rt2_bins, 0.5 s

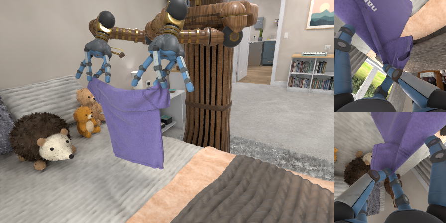R 778 -174 444, 50 0 -86, 86 0 50, 0, tips 0 -9 181, 116 0 177, 0 7 183, -115 0 177. L 776 224 444, 50 0 -87, -87 0 -50, 0, tips 0 -15 171, 116 0 177, -21 9 167, -129 0 171. Base. Camera 1304 660 618, -74 -56 -37, -59 81 -7

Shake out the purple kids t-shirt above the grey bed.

0 128 128 128 128 128 128 255 128 128 128 128 128 128 128 128 128 128 128 128 128 128 128 128 128 128 255 128 128 128 128 128 128 128 128 128 128 128 128 128 128 128
